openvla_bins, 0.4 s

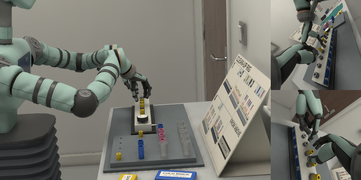R 23 28 1769, 15 96 24, 76 -27 59, 34, tips 13 16 105, 20 63 105, 5 62 105. L -11 8 1840, 24 97 5, -60 11 79, 0, tips 28 -65 80, 23 -81 105, 5 -34 53. Base. Camera 576, -7 -96 -26

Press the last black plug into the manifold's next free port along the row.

126 131 74 130 128 129 109 128 128 128 128 127 128 128 128 128 125 125 149 128 128 128 0 128 128 128 129 123 127 128 128 128 128 128 128
